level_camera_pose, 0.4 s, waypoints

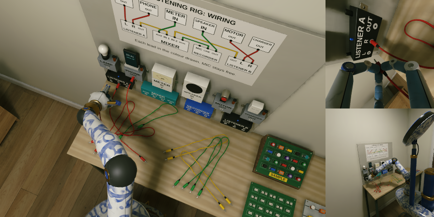R -251 1155 548, 12 68 73, -45 69 -57, 6, tips 0 -8 130, 12 5 133, -11 4 133. Base. Camera 1282, 1 93 38, 100 -1 0
R437789387512568573455569443006t500500500i500500500m500500500 B500500500

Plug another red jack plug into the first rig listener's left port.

R438793396510567574456570443000i490497493m511498493
